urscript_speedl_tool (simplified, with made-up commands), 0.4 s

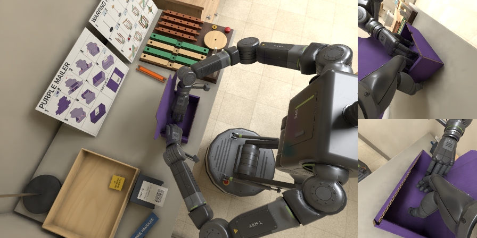R 17 982 358, -1 100 0, -27 0 -96, 63, tips 16 8 124, 21 87 125, 4 83 125, -13 86 121, -27 87 110. L -36 977 232, -32 94 14, -28 4 -96, 25, tips 16 -30 123, 21 -70 125, 4 -70 124, -13 -67 122, -28 -69 109. Base. Camera 999, 0 95 31, 100 0 0

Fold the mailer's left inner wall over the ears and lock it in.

right: speedl(in_tool([0.000, -0.001, 0.000, 0.00, 0.00, 0.00]), a=5)
right: rq_move(94)
right: set_thumb([0.000, 0.000, 0.000])
right: set_index([0.000, 0.000, 0.000])
right: set_middle([0.000, 0.000, 0.000])
right: set_ring([0.000, 0.000, 0.000])
right: set_little([0.000, 0.000, 0.000])
left: speedl(in_tool([0.000, 0.009, 0.001, 0.00, 0.00, 0.00]), a=5)
left: rq_move(235)
left: set_thumb([0.000, -0.016, -0.004])
left: set_index([-0.001, 0.017, -0.004])
left: set_middle([0.000, 0.014, -0.001])
left: set_ring([0.001, 0.007, -0.002])
left: set_little([-0.001, 0.007, 0.000])
set_base([0.000, 0.000, -0.002])
